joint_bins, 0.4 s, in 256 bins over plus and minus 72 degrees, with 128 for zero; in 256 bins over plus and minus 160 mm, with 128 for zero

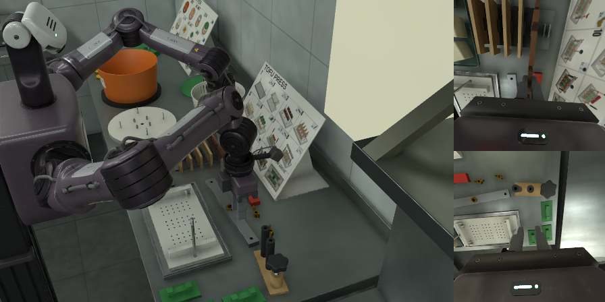R joints 147 51 -134 112 -81 31 -39, 438 -283 231, 0 1 -100, -1 -100 -1, 24. L joints 113 24 -119 83 -74 23 55, 554 148 130, 0 0 -100, 100 -2 0, 7. Torso joints 721. Base. Camera 124 -1076 1008, 28 77 -58, 94 -35 -2

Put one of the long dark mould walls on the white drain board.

128 128 128 128 128 128 128 55 132 120 135 152 132 126 162 0 128 128 128 128
